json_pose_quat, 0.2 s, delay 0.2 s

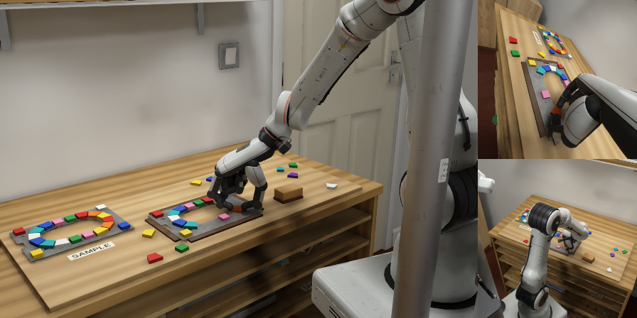R 515 209 15, 1 0 -100, 48 88 0, 7, tips 24 47 154, 25 87 156, 9 64 89, -14 60 80, -31 59 72. Base. Camera -536 608 550, 88 -34 -33, -36 -93 -1
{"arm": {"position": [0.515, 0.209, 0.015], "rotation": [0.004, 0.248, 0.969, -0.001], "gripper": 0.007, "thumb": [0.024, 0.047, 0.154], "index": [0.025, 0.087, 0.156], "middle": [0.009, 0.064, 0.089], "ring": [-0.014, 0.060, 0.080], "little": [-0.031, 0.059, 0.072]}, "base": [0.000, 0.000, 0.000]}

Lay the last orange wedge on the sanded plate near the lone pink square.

{"arm": {"position": [0.514, 0.209, 0.015], "rotation": [0.004, 0.247, 0.969, -0.001], "gripper": 0.015, "thumb": [0.024, 0.041, 0.154], "index": [0.024, 0.092, 0.156], "ring": [-0.014, 0.060, 0.079], "little": [-0.030, 0.059, 0.073]}}
